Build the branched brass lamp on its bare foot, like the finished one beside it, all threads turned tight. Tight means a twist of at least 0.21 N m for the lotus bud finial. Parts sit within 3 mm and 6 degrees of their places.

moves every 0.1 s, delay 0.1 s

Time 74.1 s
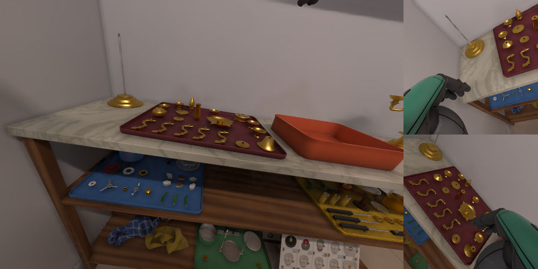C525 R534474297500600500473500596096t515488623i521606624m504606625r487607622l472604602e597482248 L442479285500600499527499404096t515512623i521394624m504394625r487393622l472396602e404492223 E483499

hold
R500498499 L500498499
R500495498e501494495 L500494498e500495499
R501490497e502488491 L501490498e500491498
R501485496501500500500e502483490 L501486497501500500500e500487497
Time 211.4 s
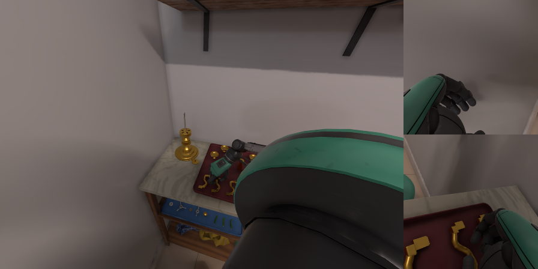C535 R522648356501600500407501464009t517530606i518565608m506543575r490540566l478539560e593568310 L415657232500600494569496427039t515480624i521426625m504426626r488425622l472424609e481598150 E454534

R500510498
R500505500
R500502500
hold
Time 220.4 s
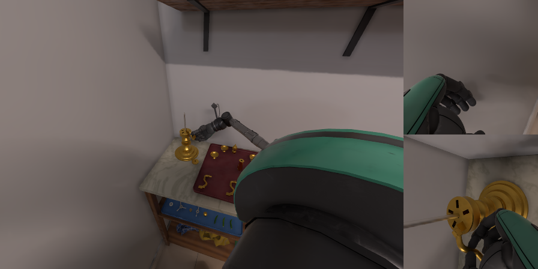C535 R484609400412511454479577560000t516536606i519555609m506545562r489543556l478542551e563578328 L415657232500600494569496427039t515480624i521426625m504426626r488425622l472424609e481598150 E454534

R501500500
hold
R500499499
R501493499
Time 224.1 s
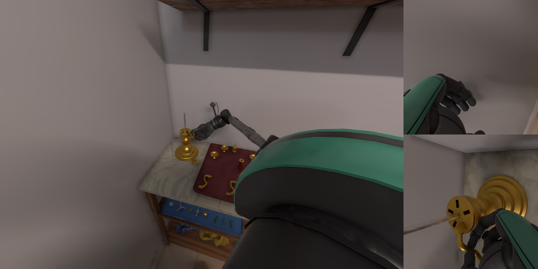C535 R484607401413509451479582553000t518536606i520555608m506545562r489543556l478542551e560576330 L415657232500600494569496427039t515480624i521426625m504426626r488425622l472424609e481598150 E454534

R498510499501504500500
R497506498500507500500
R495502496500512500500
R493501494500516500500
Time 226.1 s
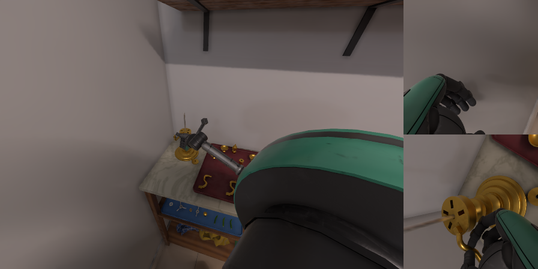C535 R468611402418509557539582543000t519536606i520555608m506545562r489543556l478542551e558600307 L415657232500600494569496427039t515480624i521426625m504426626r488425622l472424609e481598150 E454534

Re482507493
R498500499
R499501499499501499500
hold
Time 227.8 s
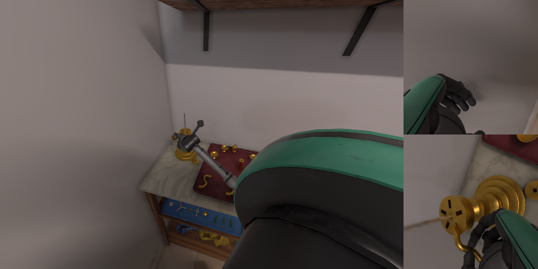C535 R467612403425510566544582538001t518535606i520556608m506545562r489543556l478542551e548605303 L415657232500600494569496427039t515480624i521426625m504426626r488425622l472424609e481598150 E454534

Rt500494500i500508500m500499502r500499501l500499501
Rt499493500i498509499m500499506r500499502
Rt499496500r500498506l500499504
Rm500500506r500499504l501497505
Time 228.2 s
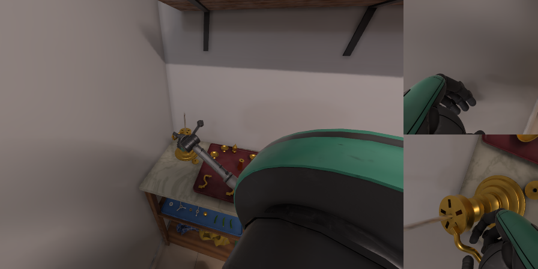C535 R467612403425510566544582538012t518528606i519565608m506544566r490542557l478541552e548605303 L415657232500600494569496427039t515480624i521426625m504426626r488425622l472424609e481598150 E454534

Rm500500506r500499506l501499506
Rr500499505
Rm500500503l501501503
hold
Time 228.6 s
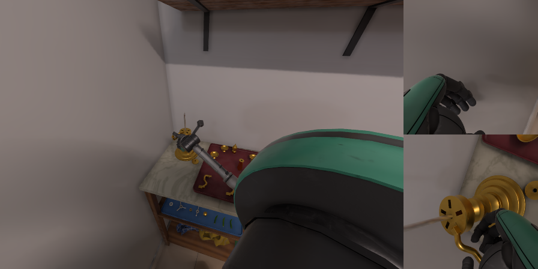C535 R467612403425510566544582538013t517527606i518566607m506544573r490540565l478540558e548605303 L415657232500600494569496427039t515480624i521426625m504426626r488425622l472424609e481598150 E454534

Rr500500501l500500501
R501500499t500502500i500498500
R507498491t500502499e503505488
R514495482t500505499i500496499m500500497r500500497l501500498e504510476
R516487473t501506498i501495498e498514465
R515478467501499500500t501506498i501495498m500500497r500500497l501501497e492514461
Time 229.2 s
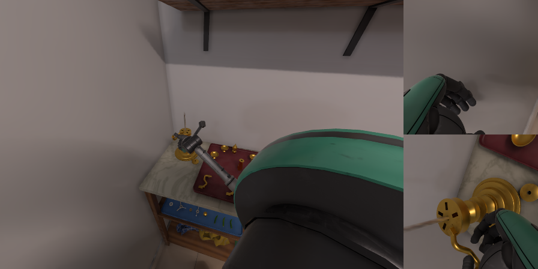C535 R469612400425510566544582538010t517529606i518565607m506544574r490540566l478539559e549607298 L415657232500600494569496427039t515480624i521426625m504426626r488425622l472424609e481598150 E454534

R515470467503497500500t500497501i500502501m500500502r500500502l500500502e498510466
R517465472506494498500i499504502r500500502l500500502e507505475
R520465482509489497500r500500502e522499488
R523466490511485496500m500500501r500500501l500499501e537491499
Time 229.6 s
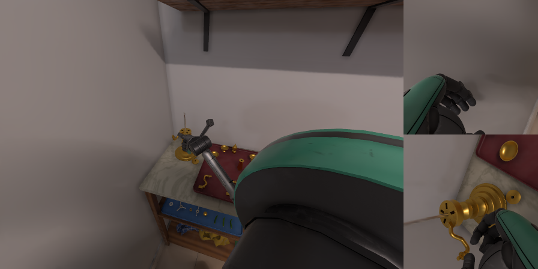C535 R477600386422508562543580543008t518531606i518563607m506544573r490540565l479540559e549612284 L415657232500600494569496427039t515480624i521426625m504426626r488425622l472424609e482598150 E454534

R527464494514482494500m500500501e550484506
R529460495516479494500
R530458494516478493500
R530456494517478493500
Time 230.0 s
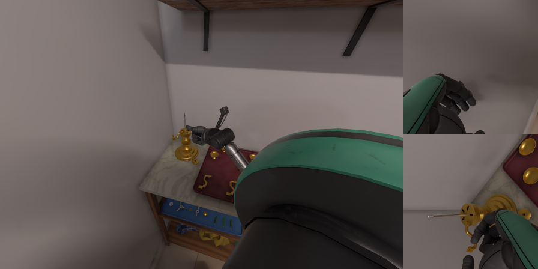C535 R487584382409505542534566567010t518529606i518565608m506544574r490540566l478539560e568605285 L415657232500600494569496427039t515480624i521426625m504426626r488425622l472424609e481598150 E454534

R529457495517477494500
R528459495517477494500
R527463495517477493500
R526470495517478493500
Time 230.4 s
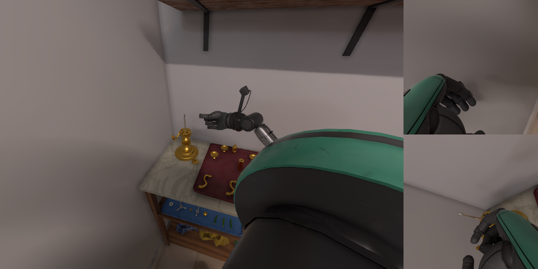C535 R498568379401507515517547587010t518529606i518565608m506544574r490540566l478539560e587591288 L415657232500600494569496427039t515480624i521426625m504426626r488425622l472424609e481598150 E454534

R524479495517478494500
R522487494517477494500
R521495494517477494500
R519503494517477493500
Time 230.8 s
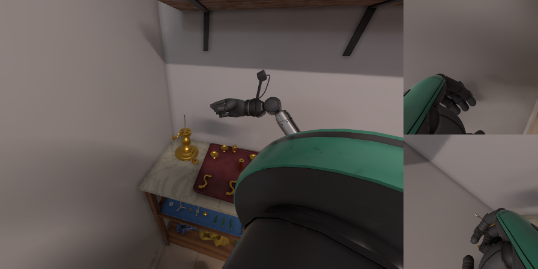C535 R510557375403518483486520597010t518529606i518565608m506544574r490540566l478539560e590587292 L415657232500600494569496427039t515480624i521426625m504426626r488425622l472424609e481598150 E454534

R517513494517477493500
R515521494517477493500
R513530493517477493500
R511537492517478493500
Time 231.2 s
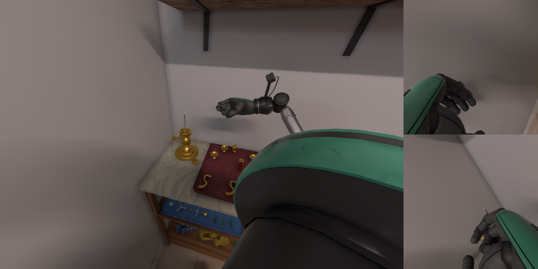C535 R518562371416535458455499590010t518529606i518565608m506544574r490540566l478539560e587587298 L415657232500600494569496427039t515480624i521426625m504426626r488425622l472424609e481598150 E454534

R510542492517478493500
R510545492517478492500
R510546492518477492500e502492508
R510547491518477493500e503491507
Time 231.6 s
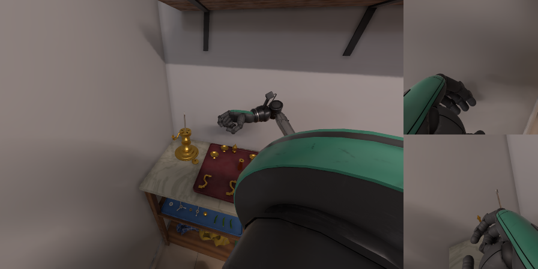C535 R524580367436554445429485568010t518529606i518565608m506544574r490540566l478539560e585587301 L415657232500600494569496427039t515480624i521426625m504426626r488425622l472424609e481598150 E454534

R510547491517478493500
R509547491517478493500
R509546490517478493500
R509546490518478492500
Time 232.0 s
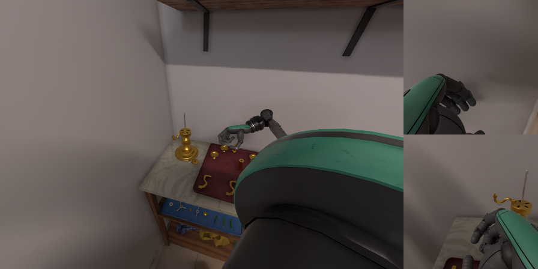C535 R529601363461573444409480537010t518529606i518565608m506544574r490540566l478539560e585585304 L415657232500600494569496427039t515480624i521426625m504426626r488425622l472424609e481598150 E454534

R509547489518477492500
R510547489517477493500
R510546489516478494500
R509543490516480494500e505499496
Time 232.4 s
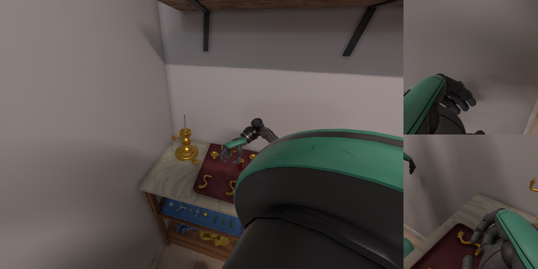C535 R534622359487589456401485500010t518529606i518565608m506544574r490540566l478539560e585585304 L415657232500600494569496427039t515480624i521426625m504426626r488425622l472424609e481598150 E454534

R507538491514482494500
R507531492512485495500
R505523494509489497500
R503517495506492498500
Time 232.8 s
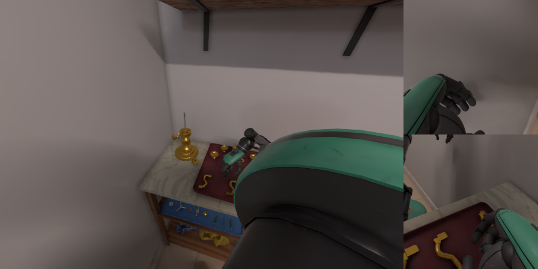C535 R538639356504597474404496472010t518529606i518565608m506544574r490540566l478539560e587585302 L415657232500600494569496427039t515480624i521426625m504426626r488425622l472424609e481598150 E454534

R501509498504496499500
hold
hold
hold
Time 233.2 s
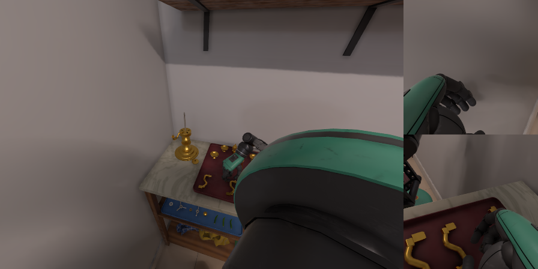C535 R539644355507598481406500465010t518529606i518565608m506544574r490540566l478539560e587585301 L415657232500600494569496427039t515480624i521426625m504426626r488425622l472424609e481598150 E454534

hold
R501506493
R501514488
R501517487
R501515489
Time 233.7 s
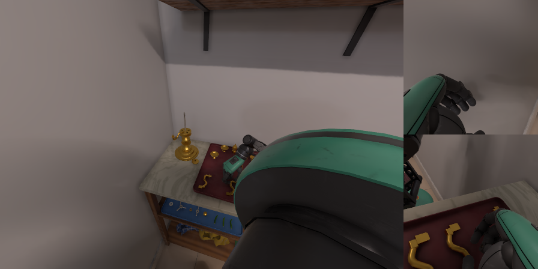C535 R539646353507598481406500465010t518529606i518565608m506544574r490540566l478539560e588586299 L415657232500600494569496427039t515480624i521426625m504426626r488425622l472424609e481598150 E454534

R501513493
R500511498
hold
R500501500
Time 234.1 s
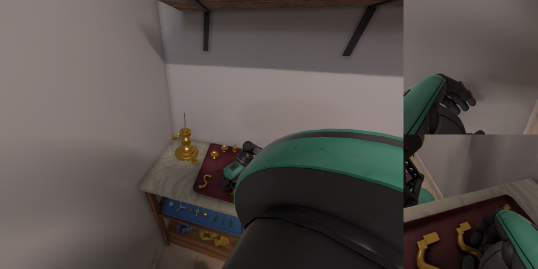C535 R539652350507598481406500465010t518529606i518565608m506544574r490540566l478539560e587588296 L415657232500600494569496427039t515480624i521426625m504426626r488425622l472424609e481598150 E454534

hold
hold
R500500500t500503500i500497500
Rt500505500i501495500
Ri501495500
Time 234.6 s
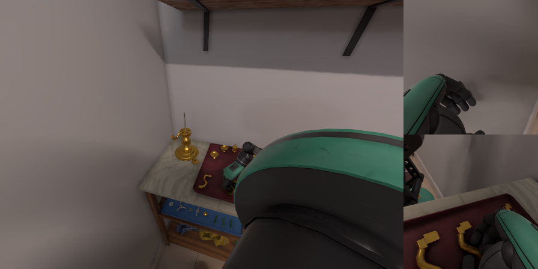C535 R540653350507598481406500465008t518531606i518563608m506544574r490540566l478539560e587588296 L415657232500600494569496427039t515480624i521426625m504426626r488425622l472424609e481598150 E454534

Ri501495500
Ri500495500
Rt500502500i500495500
Rt500502500i499500500
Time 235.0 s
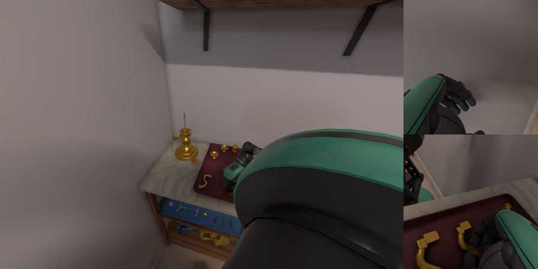C535 R540653350507598481406500465001t518534606i519557608m507544574r490540566l478539560e587588296 L415657232500600494569496427039t515480624i521426625m504426626r488425622l472424609e481598150 E454534

Rt500499500i500499499
Rt500501499i501496498m500500499r500500499l501501499
Rt500504498i501494497m500500497r500500497l501500497
Rt501505497i501494497l501500497
Rt501506497i501494497m500500497r500500497l501500497
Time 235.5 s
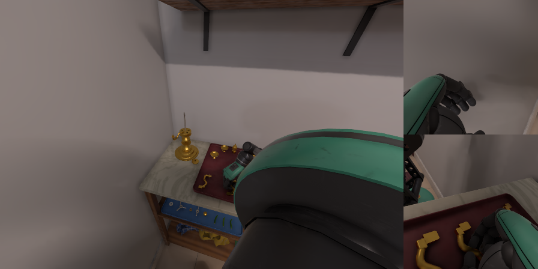C535 R540653350507598481406500465000t518535606i519555607m507544572r490540564l479539558e587588296 L415657232500600494569496427039t515480624i521426625m504426626r488425622l472424609e481598150 E454534

Rm500500497r500500497l501501497
Rm500500497
Rm500500497r500500497l500500498
R500499500m500500497l500500498
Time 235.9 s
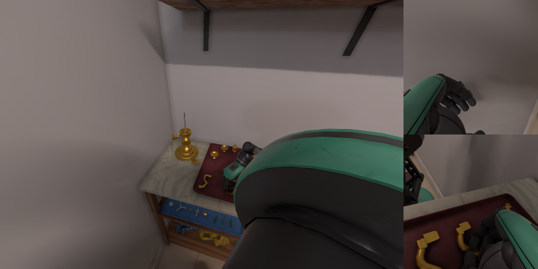C535 R540653350507598481406500465000t518535606i519554607m507544569r490540561l479540555e587588296 L415657232500600494569496427039t515480624i521426625m504426626r488425622l472424609e481598150 E454534

R500495500m500500497r500501497l500500498
R500489500
R500481500m500500497l500501499
R499473500
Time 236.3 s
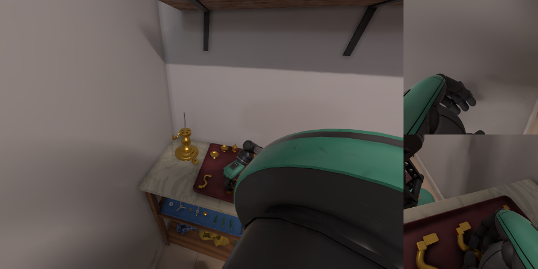C535 R540650350507598481406500465000t518535606i519555608m507544565r490541558l479540552e588587296 L415657232500600494569496427039t515480624i521426625m504426626r488425622l472424609e481598150 E454534

R499466500m500501498r500501499l500501499
R500463500
R500467500
R500475500r499501499l500501499
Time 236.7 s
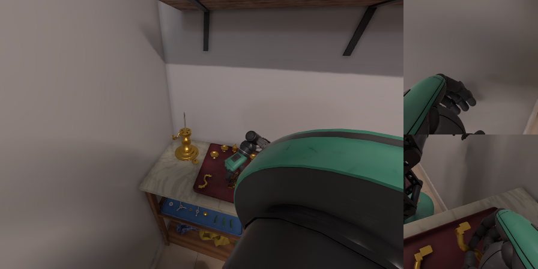C535 R540636350507598481406500465000t518536606i519555608m507545563r490542557l478541551e590584296 L415657232500600494569496427039t515480624i521426625m504426626r488425622l472424609e481598150 E454534

R500486500
hold
hold
hold
R496498504496503499500
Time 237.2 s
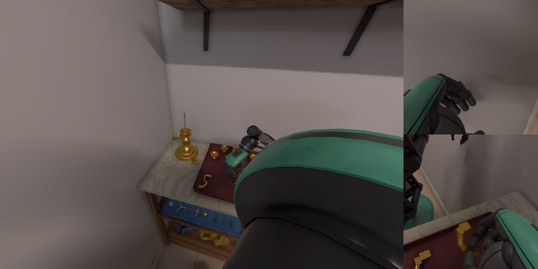C535 R540631350507598481406500465000t518536606i519555608m507545563r490542556l478542551e591583296 L415657232500600494569496427039t515480624i521426625m504426626r488425622l472424609e481598150 E454534

R492495509492507498500
R488493514488512498500
R485492517486515498500
R483491519483518498500
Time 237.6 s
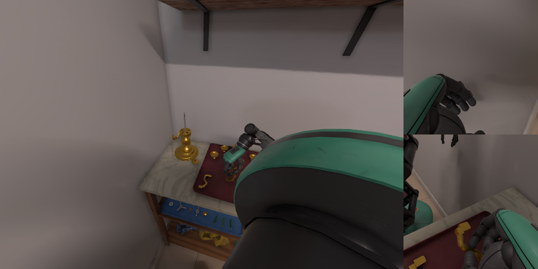C535 R537629353507595470403499474000t518536606i519555608m507545563r490542556l478542551e589583301 L415657232500600494569496427039t515480624i521426625m504426626r488425622l472424609e481598150 E454534

R482490521482519498500
R481490522481520498500
R481490521481520497500
R481490521481520497500
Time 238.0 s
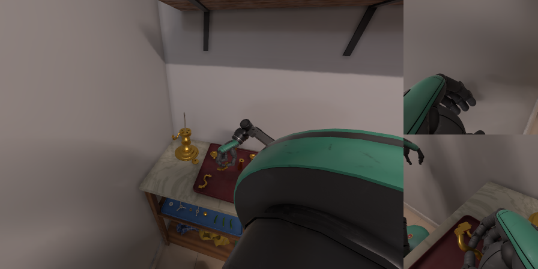C535 R528625360498583445400499502000t518536606i519555608m507545563r490542556l478542551e582582312 L415657232500600494569496427039t515480624i521426625m504426626r488425622l472424609e481598150 E454534

R481490521481520497500
R482490521481520498500
R482491520481520498500
R482491519481520497500
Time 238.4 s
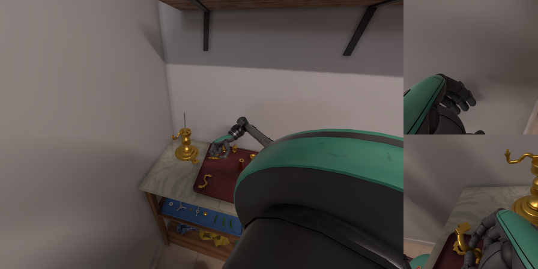C535 R520620368482564426405508529000t518536606i519555608m507545563r490542556l478542551e573581319 L415657232500600494569496427039t515480624i521426625m504426626r488425622l472424609e481598150 E454534

R482491519481520497500
R482490519481521497500
R482490519481521497500
R482491518481520497500e495499503
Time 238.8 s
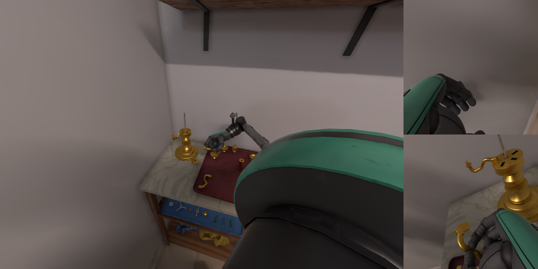C535 R511615376461542418418524552000t518536606i519555608m507545563r490542556l478542551e567582323 L415657232500600494569496427039t515480624i521426625m504426626r488425622l472424609e481598150 E454534

R482491518481520498500e497499502
R482490518481520498500
R481490517481520497500
R481490517481520497500
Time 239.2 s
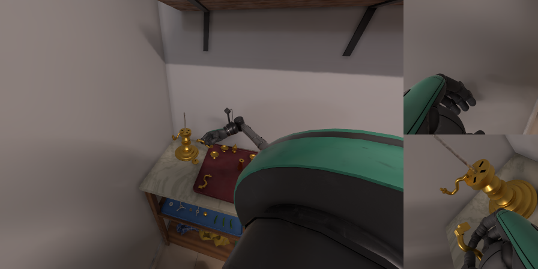C535 R503611384439521424436543563000t518536606i519555608m507545563r490542556l478542551e565582324 L415657232500600494569496427039t515480624i521426625m504426626r488425622l472424609e481598150 E454534

R482490516481520498500
R483490515481520498500
R483490515482519498500
R485491513484516498500
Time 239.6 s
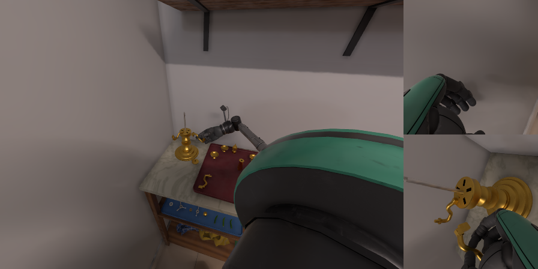C535 R494606392420505441457564564000t518536606i519555608m507545563r490542556l478542551e566583323 L415657232500600494569496427039t515480624i521426625m504426626r488425622l472424609e481598150 E454534

R487493510487513498500
R491495508490511498500
R494496506493508499500
R497497503496504500500
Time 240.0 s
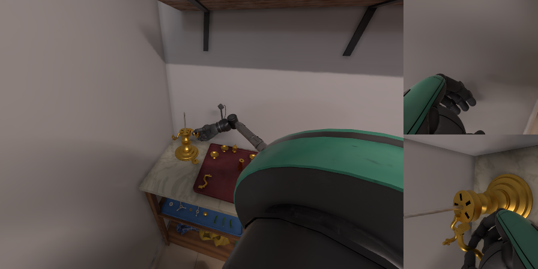C535 R488603398409497458471577557000t518536606i519555608m507545563r490542556l478542551e566583322 L415657232500600494569496427039t515480624i521426625m504426626r488425622l472424609e481598150 E454534

hold
hold
R495503506500500499500
R491506510500499498500
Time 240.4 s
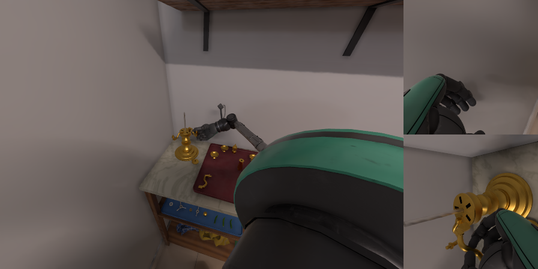C535 R487602399408496461473579555000t518536606i519555608m507545563r490542556l478542551e566583322 L415657232500600494569496427039t515480624i521426625m504426626r488425622l472424609e481598150 E454534

R492505508500499498500
R496504503
R498504499
R499503498
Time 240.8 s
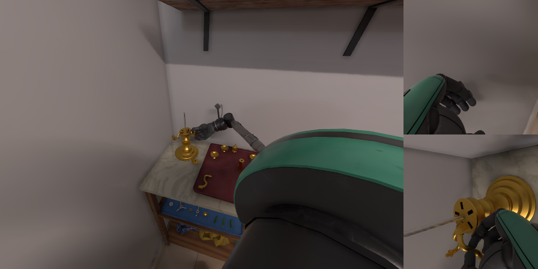C535 R484604401408497460474580554000t518536606i519555608m507545563r490542556l478542551e562582325 L415657232500600494569496427039t515480624i521426625m504426626r488425622l472424609e482598150 E454534

R499502498
R499502499
R500504500
R501505501
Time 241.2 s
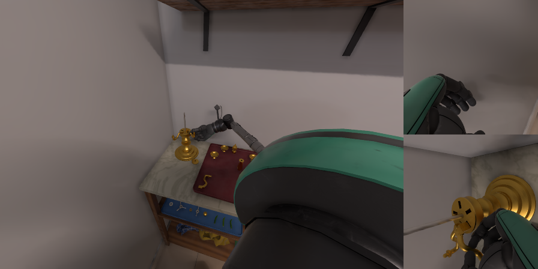C535 R484606401408498461474580555000t518536606i519555608m507545563r490542556l478542551e561583325 L415657232500600494569496427039t515480624i521426625m504426626r488425622l472424609e481598150 E454534

hold
hold
hold
hold
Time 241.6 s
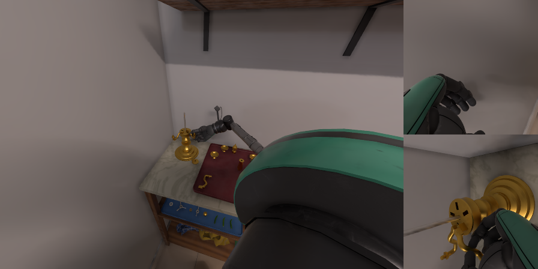C535 R484607401408498461474580554000t518536606i519555608m507545563r490542556l478542551e561583325 L415657232500600494569496427039t515480624i521426625m504426626r488425622l472424609e481598150 E454534

R500505499
R499510499500501500500
R498510499500504500500
R497506497500508500500
R495503495500513499500
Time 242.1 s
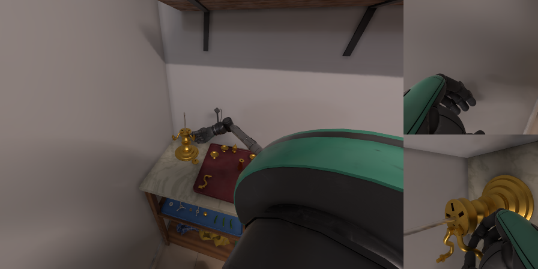C535 R484610401408498462475580555000t518536606i519555608m507545563r490542556l478542551e561585324 L415657232500600494569496427039t515480624i521426625m504426626r488425622l472424609e481598150 E454534

R492501494500516500500e524506481
R491500494500518500500
R490500494500519500500
R490500495500520500500
